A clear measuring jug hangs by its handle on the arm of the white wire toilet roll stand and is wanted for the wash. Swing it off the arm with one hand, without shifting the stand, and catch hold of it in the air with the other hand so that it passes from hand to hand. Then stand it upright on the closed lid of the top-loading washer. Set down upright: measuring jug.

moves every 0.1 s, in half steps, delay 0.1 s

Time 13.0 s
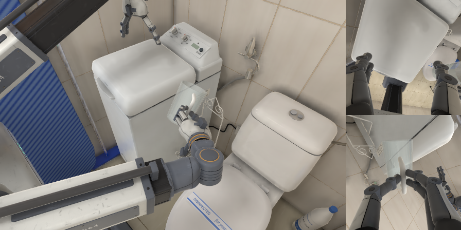C549 R511627367488533594409459503007t500488645i512511646m488512647e495604300 L470602439505600506589498455126t500575645i512426647m488426647e449550419

R454408549520488479500 L503432490504474496500
R445420558518486479500 L503432490504474494500
R439432568514484479500 L501436490504476494500
R432448575509484481500 L501442492504478496500
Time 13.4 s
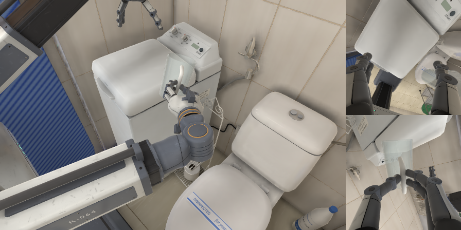C549 R502608377484523596404473490007t500488645i512511646m488512647e489595307 L471589437507599511596496472126t500575645i512426647m488426647e449538416

R430460577507486483500 L500450494502482496500
R430472575505486484500i500489496m500487494 L500462494502486496500
R434480571503486484500 L498472496502490498500
R443486562501488488500 L498484496
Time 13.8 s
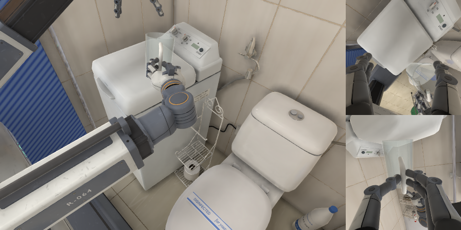C549 R488600392476521595403486479007t500488645i512511646m488512647e482589320 L472579436508599514599494485126t500575645i512426647m488426647e449530413

R454490551499490490500 L500492498500498500500
R465492535500494494500
R474494524500496494500
R485496513
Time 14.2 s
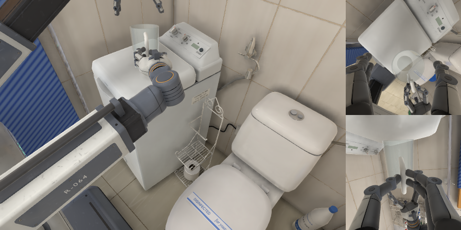C549 R479598404471523593404493472007t500488645i512511646m488512647e478587330 L472577436508599515599494488126t500575645i512426647m488426647e449528413

R494496504
hold
hold
hold
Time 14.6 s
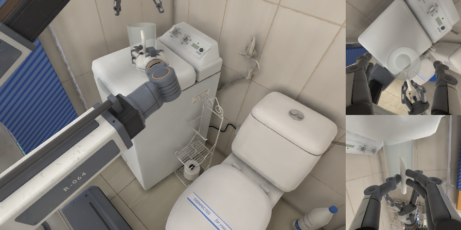C549 R477598405471524593404495471007t500488645i512511646m488512647e477586331 L472577436508599515599494488126t500575645i512426647m488426647e449528413

hold
L496496498
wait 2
L498496498
hold
L498498496t500496500i500504500m500504500
L501510492500502498500t500495500i500505500m500505500
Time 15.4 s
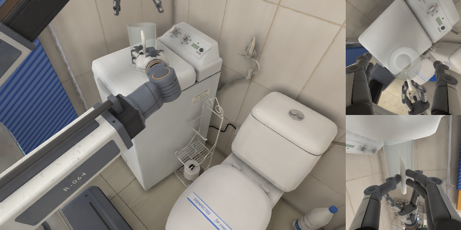C549 R477598405471524593404495471007t500488645i512511646m488512647e477586331 L471577435508599515599494488126t500575645i512426647m488426647e449528413

L503522486500506498500t500495500i500505500m500505500
L503534482500506498500t500496500i500504500m500504500
L504542480500506498500t500496500i500504500m500504500
L502546480t500498501i500502501m500502501
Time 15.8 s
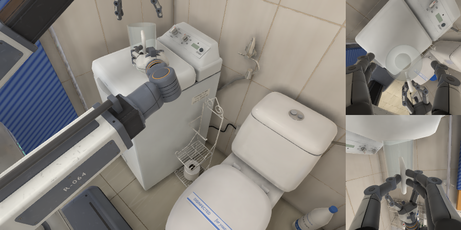C549 R477598405471524593404495471007t500488645i512511646m488512647e477586331 L472581433510598514599493485120t500569646i512432647m488432647e448532411

L499546482t500487503i500510502m500510502
L499544482t500499500i500502500m500502500
L501540484t500490501i500509501m500509501
L501532486t500506498i500496499m500496499
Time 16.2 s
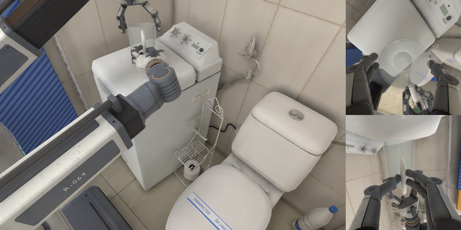C549 R477598405471524593404495471007t500488645i512511646m488512647e477586331 L472591430510598514598492483104t500561648i512439648m488439648e448541407

L499524490i500496499m500496499
Lt500506498
L498502498
hold
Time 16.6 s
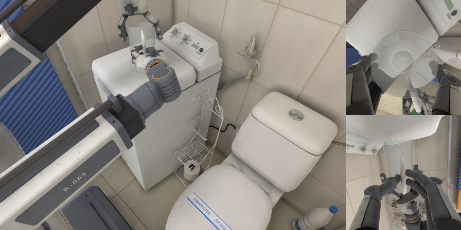C549 R477598405471524593404495471007t500488645i512511646m488512647e477586331 L473597428510598514598492483112t500566646i512436647m488436647e447546405

hold
Lt500494500i500503500m500503500
Lt500493500i500504500m500504500
hold
Li500504500m500504500
Li500504500m500504500
Lt500499500i500504500m500504500
Lt500498500i500504500m500504500
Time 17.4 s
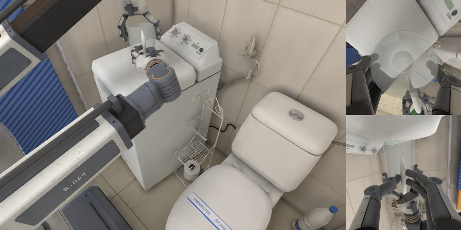C549 R477598405471524593404495471007t500488645i512511646m488512647e477586331 L473597428510598514598492483100t500559645i512442647m488442647e447546406

Lt500497500i500504500m500504500
Lt500497500i500504500m500504500
Lt500497500i500504500m500504500
Lt500497500i500504500m500504500
Lt500501500i500499500m500500499
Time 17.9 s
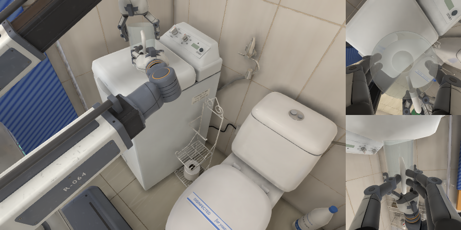C549 R477598405471524593404495471007t500488645i512511646m488512647e477586331 L473597428510598514598492483092t500556645i512447647m488447647e447546406

Lt500495501i500504500m500504500
Lt500488501i500509501m500509501
Lt500483501i500513501m500512501
Lt500484500i500512500
Lt500483500i500514500m500513500
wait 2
Rt500507497i500494498m500493497
Rt500501500i500499500m500499500
Rt500498500i500502500m500502500
Rt500497500i500503500m500503500
Rt500497500i500504500m500504500
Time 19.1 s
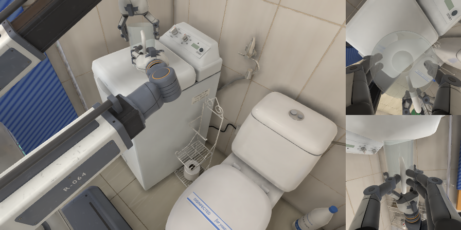C549 R477598405471524593404495471010t500486646i512513647m488513647e477586331 L473597428510598514598492484089t500554646i512448647m488448647e447546406

Rt500492500i500508500m500508500
Rt500487500i500513500m500513500
hold
Ri500508500
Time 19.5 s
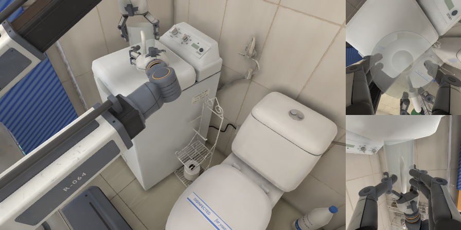C549 R477598405471524593404495471030t500476646i512523647m488523647e477586331 L473597428510598514598492483089t500554646i512448647m488448647e447546406

Rt500497500
hold
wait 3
R501496492
R506492478
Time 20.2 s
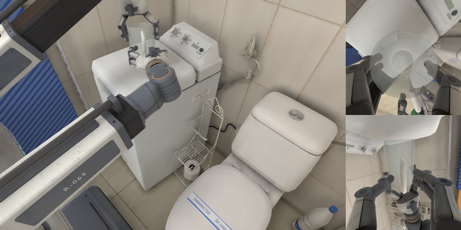C549 R477598405471524593404495471039t500471646i512528647m488527647e477586331 L473597428510598514598492483089t500554646i512448647m488448647e447546406

R511486463
R516482451
R522478446 L496498504504500500500
R526472444 L491500515510500501500
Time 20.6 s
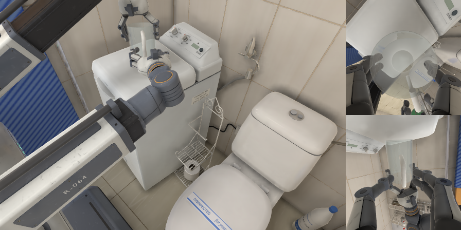C549 R479596399471524593404495471039t500471646i512528647m488527647e478585326 L473597428510598514598492483089t500554646i512448647m488448647e447546406

R528468448 L486504527516498501500
R525470456 L481506537522496500500
R521476465 L479508543524496500500
R514482473 L476510546526496500500
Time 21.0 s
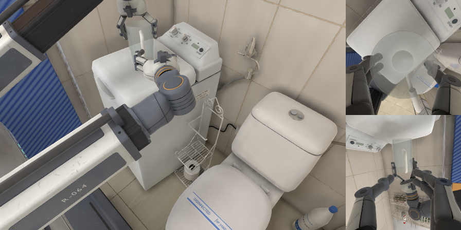C549 R485591389471524593404495471039t500471646i512528647m488527647e482581318 L470598433510597524599494484089t500554646i512448647m488448647e446548405

R507488483 L479520545526496500500
R503492492 L479534539524498500500
L486546527516498499500
L491550513
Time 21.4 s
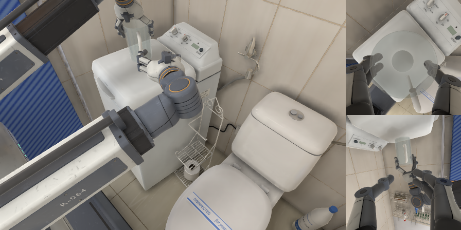C549 R487588385471524593404495471039t500471646i512528647m488527647e484579315 L466603443509591541599497485089t500554646i512448647m488448647e442555404

R498498498 L498544502
L498532498502500500500
L498522498
L498516498
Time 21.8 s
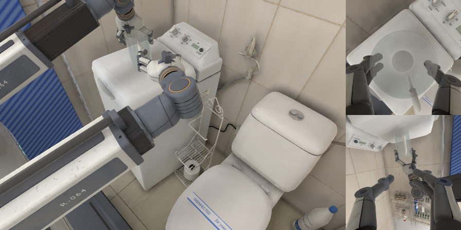C549 R487588385471524593404495471039t500471646i512528647m488527647e484579315 L466612445509589544599497486089t500554646i512448647m488448647e441564403

L500510498
L500504498
hold
L498504500
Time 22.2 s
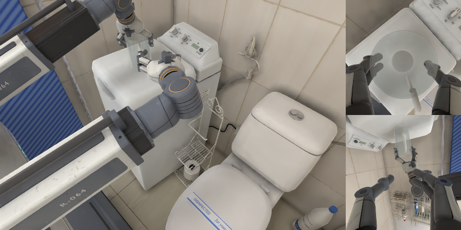C549 R487588385471524593404495471039t500471646i512528647m488527647e484579315 L466614445509589545599497486089t500554646i512448647m488448647e441566403

hold
Lt500492500i500507500m500507500
Lt500499500i500500501m500500501
Lt500501500i500498500m500498500
L498502498t500502500i500497500m500497500
Lt500503500i500496500m500496500
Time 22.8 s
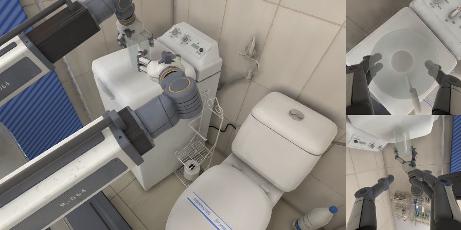C549 R487588385471524593404495471039t500471646i512528647m488527647e484579315 L466615445509589544599497486093t500556645i512446647m488446647e441566403

Lt500508500i500492500m500492500
Lt500515500i500485500m500485500
Lt500515500i500486500m500484500
Lt500510500i500488499m500488499
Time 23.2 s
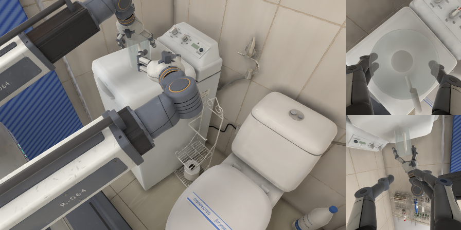C549 R487588385471524593404495471039t500471646i512528647m488527647e484579315 L466615445509589544599497486116t500568646i512435647m488435647e441567403

Lt500505500m500495500
hold
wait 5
L498494500
L498486500
